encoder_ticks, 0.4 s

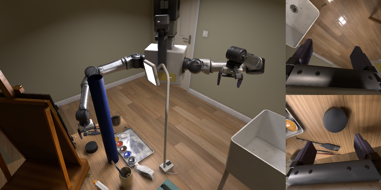R joints 87 47 -121 70 100 -59 -26, 586 -420 155, -1 -1 -100, 74 -68 0, 94. L joints 32 95 3 126 116 -115 41, 287 441 543, 0 0 -100, 0 -100 0, 94. Torso joints 584. Camera 1246 288 1032, -78 -31 -54, -34 94 -4
3042,2584,672,2849,3185,1376,1750,94,2408,3125,2086,3482,3364,739,2510,94,584

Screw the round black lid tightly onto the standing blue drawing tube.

2948,2530,679,2731,3214,1437,1691,94,2408,3122,2088,3482,3364,737,2511,94,585
